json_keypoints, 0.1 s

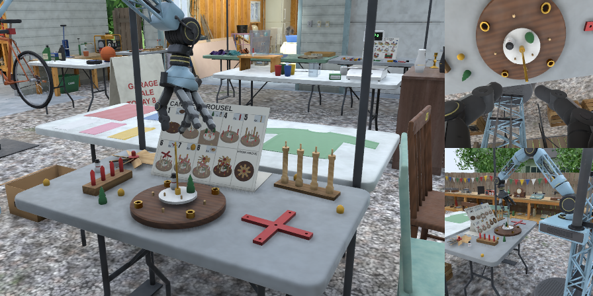R 712 19 263, -23 -7 -97, 10 -99 5, 47, tips 0 -36 176, 30 125 157, 0 34 178, -30 124 157. Base. Camera -29 -978 578, 65 69 -30, 72 -69 -1
{"arm": {"points": [739.3, 27.4, 379.7, 708.1, 52.2, 261.7, 715.0, -14.3, 264.8], "thumb": [0.0, -36.2, 175.7], "index": [30.3, 125.0, 156.8], "middle": [0.0, 33.9, 178.1], "ring": [-30.3, 124.4, 156.8]}, "base": [0.0, 0.0, 0.000]}

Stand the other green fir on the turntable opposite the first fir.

{"arm": {"points": [708.7, 67.4, 386.2, 670.7, 80.9, 268.4, 696.8, 19.3, 271.9], "thumb": [0.0, -36.4, 175.6], "index": [30.3, 124.2, 156.9], "middle": [0.0, 33.1, 178.0], "ring": [-30.3, 123.8, 157.5]}}
